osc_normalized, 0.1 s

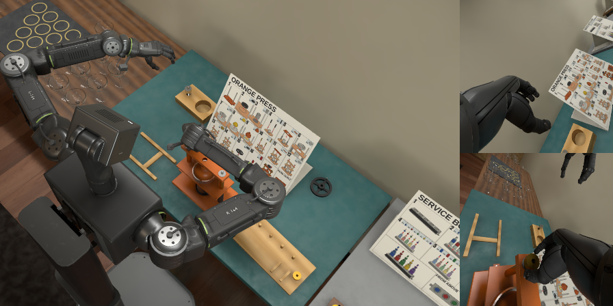R 448 88 247, 1 1 -100, 61 80 1, 22, tips 12 15 104, 13 63 105, 6 37 60, -9 34 51, -19 34 47. L 560 313 376, 35 -25 -90, -74 52 -43, 48, tips 12 -9 105, 17 -70 106, 3 -70 106, -11 -70 102, -23 -72 92. Base. Camera -141 -567 1622, 41 32 -85, 68 -73 5

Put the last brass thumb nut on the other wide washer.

[0.017, -0.051, 0.064, -0.003, 0.006, -0.043, 0.29, 0.000, 0.000, 0.000, 0.000, 0.000, 0.000, 0.000, 0.000, 0.000, 0.000, 0.000, 0.000, 0.003, -0.004, 0.007, 0.000, 0.000, 0.000, 0.000, 0.000, 0.000, -0.19, 0.000, 0.000, 0.000, 0.000, 0.000, 0.000, 0.000, 0.000, 0.000, 0.000, 0.000, 0.000, 0.000, 0.000, 0.000, 0.000, 0.000, 0.000]
